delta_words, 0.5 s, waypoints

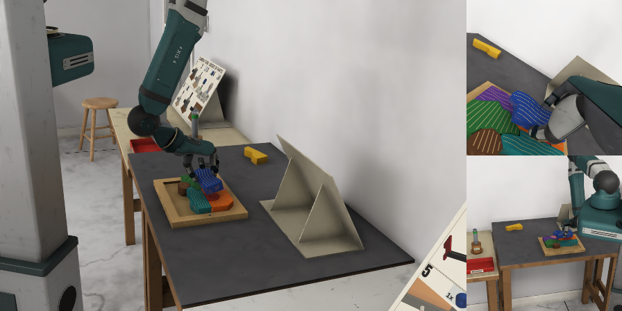R -54 474 1075, 17 96 24, 95 -22 21, 21, tips 15 21 125, 15 70 125, 6 45 63. Base. Camera 557, 2 36 93, 100 -4 0

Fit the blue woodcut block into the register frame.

R left 60 down 14 near 52 cw 3 tipright 3 close 15t501513498i502487497m500499500 B500500500
